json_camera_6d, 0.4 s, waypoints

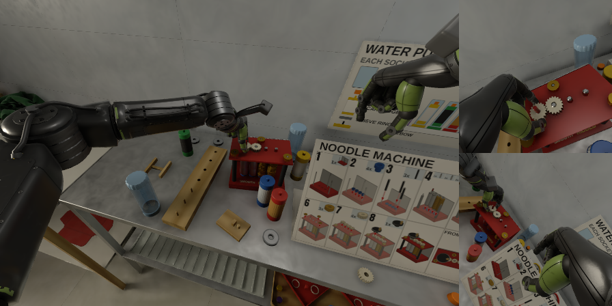R 268 -54 368, 1 73 69, -21 -67 71, 29, tips 15 17 124, 15 77 126, 6 44 74, -10 40 66, -21 39 60. L 51 -27 629, 27 72 64, -11 68 -72, 16, tips 14 -26 124, 15 -68 126, 6 -45 62, -10 -43 56, -22 -42 50. Base. Head 1 43. Camera 1401, 0 -73 -69
{"right": {"position": [0.268, -0.054, 0.368], "rotation": [-0.977, 0.151, -0.152, -0.214, -0.670, 0.711], "gripper": 0.029, "thumb": [0.015, 0.017, 0.124], "index": [0.015, 0.077, 0.126], "middle": [0.006, 0.044, 0.074], "ring": [-0.010, 0.040, 0.066], "little": [-0.021, 0.039, 0.060]}, "left": {"position": [0.051, -0.027, 0.629], "rotation": [0.958, -0.123, -0.259, -0.108, 0.683, -0.722], "gripper": 0.016, "thumb": [0.014, -0.026, 0.124], "index": [0.015, -0.068, 0.126], "middle": [0.006, -0.045, 0.062], "ring": [-0.010, -0.043, 0.056], "little": [-0.022, -0.042, 0.050]}, "base": [0.000, 0.000, 0.000], "head": [0.019, 0.755]}

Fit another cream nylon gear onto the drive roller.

{"right": {"position": [0.293, 0.016, 0.376], "rotation": [-0.879, 0.332, -0.343, -0.477, -0.602, 0.640], "gripper": 0.029, "thumb": [0.015, 0.016, 0.124], "index": [0.015, 0.078, 0.126], "middle": [0.006, 0.044, 0.073], "ring": [-0.010, 0.040, 0.066], "little": [-0.021, 0.039, 0.060]}, "left": {"position": [0.051, -0.041, 0.615], "rotation": [0.958, -0.123, -0.259, -0.108, 0.683, -0.722], "gripper": 0.026, "thumb": [0.015, -0.018, 0.124], "index": [0.016, -0.075, 0.126], "middle": [0.006, -0.044, 0.068], "ring": [-0.010, -0.042, 0.059], "little": [-0.022, -0.040, 0.054]}, "base": [0.000, 0.000, 0.000], "head": [0.020, 0.755]}
